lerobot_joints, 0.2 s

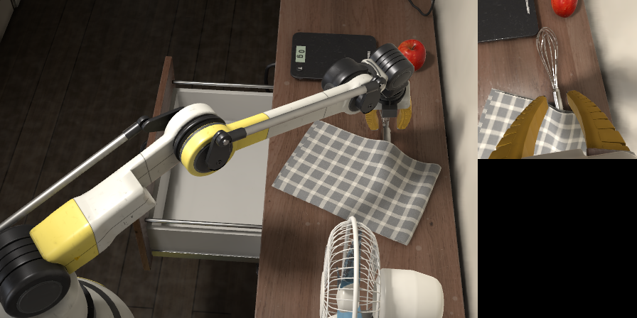R joints 52 73 101 8 75 -54, 588 -659 859, 26 -12 -96, 0 -99 12, 41. Torso joints 64. Camera -585 -442 2185, 62 7 -78, 9 -100 -2
{"j1.pos": 52.1, "j2.pos": 72.6, "j3.pos": 100.8, "j4.pos": 7.9, "j5.pos": 75.3, "j6.pos": -54.0, "grip.pos": 37, "t1.pos": 64.0}

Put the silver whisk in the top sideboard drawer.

{"j1.pos": 52.0, "j2.pos": 75.1, "j3.pos": 101.6, "j4.pos": 7.9, "j5.pos": 75.3, "j6.pos": -54.0, "grip.pos": 36, "t1.pos": 64.0}
